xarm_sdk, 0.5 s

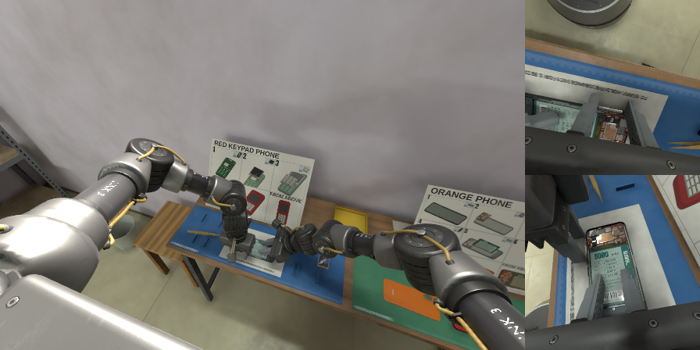R 490 145 23, -1 72 -70, 100 1 0, 24. L 441 220 17, -4 0 -100, 0 100 0, 37. Camera 126 25 774, 68 23 -70, 32 -95 0
right.set_servo_cartesian([489.9, 144.5, 23.5, -180.0, -45.9, 90.4])
right.set_gripper_position(182)
left.set_servo_cartesian([441.5, 220.5, 17.3, -179.9, -2.6, 179.9])
left.set_gripper_position(286)

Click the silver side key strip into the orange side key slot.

right.set_servo_cartesian([489.3, 143.1, 15.5, -179.6, -44.8, 89.9])
left.set_servo_cartesian([437.1, 221.4, 14.7, -180.1, -1.3, 180.1])
left.set_gripper_position(287)
